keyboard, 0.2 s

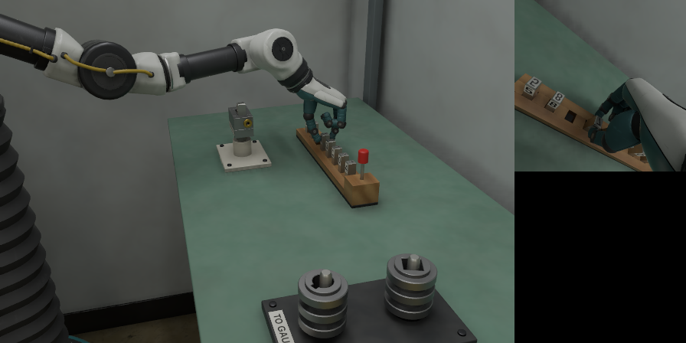R 128 399 959, 3 100 1, 98 -3 19, 8, tips 15 30 124, 15 62 126, 6 43 74, -10 41 66, -22 39 60. Base. Camera 452, -2 45 89, 100 4 0

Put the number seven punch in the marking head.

> f1 x8 thumb -1 1 0 index 0 -3 0
